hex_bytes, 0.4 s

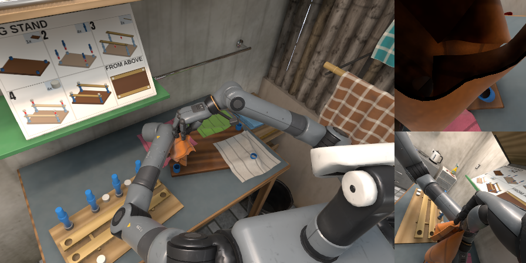R -12 644 609, -34 94 -9, -90 -35 -26, 0, tips 6 40 123, 23 39 121, 6 55 129, -12 44 120. L -22 895 723, -1 100 1, -83 0 -56, 8, tips 16 -35 124, 25 -60 125, 6 -60 125, -14 -60 121. Base. Camera 1730, 5 71 70, 100 -7 0

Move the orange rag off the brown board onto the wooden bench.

7FD7F1849800800800FFF800800800800800800800800800800800800800800800800800800FFF8108037FE800800800800800800800800800800800800
